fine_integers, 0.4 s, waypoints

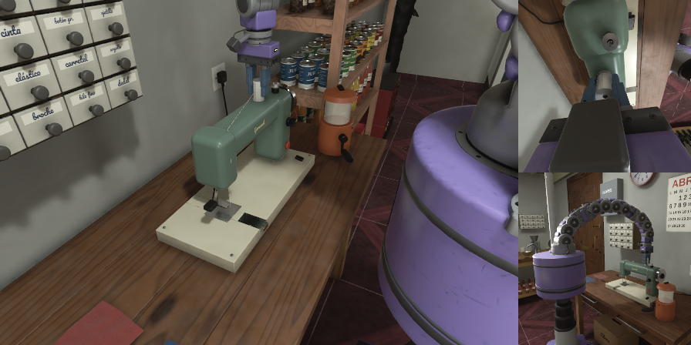R 638 -64 277, 0 0 -100, -94 -35 0, 27. Camera -16 503 596, 63 -54 -56, -66 -75 -1
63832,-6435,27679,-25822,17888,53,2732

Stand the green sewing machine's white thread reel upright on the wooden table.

63870,-6347,34209,-25824,17888,58,2155
